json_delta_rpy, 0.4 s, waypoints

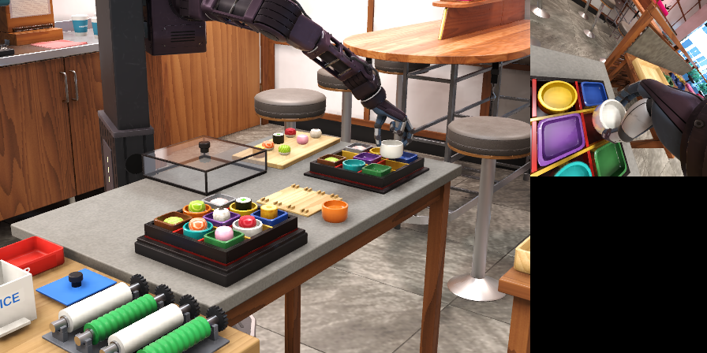R 480 -453 96, 0 -1 -100, 96 -29 0, 51, tips 13 8 104, 20 72 106, 6 72 106, -8 35 48, -18 34 43. Base. Camera -462 -1998 607, 34 88 -32, 93 -36 -1

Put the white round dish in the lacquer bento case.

{"arm": {"position": {"x": -3.2, "y": -2.3, "z": -5.6}, "rotation": {"roll": 0.1, "pitch": 0.3, "yaw": 0.0}, "grip": 0.46, "thumb": {"thumb_x": 1.0, "thumb_y": 12.3, "thumb_z": -1.1}, "index": {"index_x": -0.5, "index_y": -5.9, "index_z": -0.1}, "middle": {"middle_x": 0.0, "middle_y": -6.2, "middle_z": -0.7}, "ring": {"ring_x": -0.1, "ring_y": -0.3, "ring_z": 0.5}, "little": {"little_x": 0.5, "little_y": -0.5, "little_z": 0.3}}}
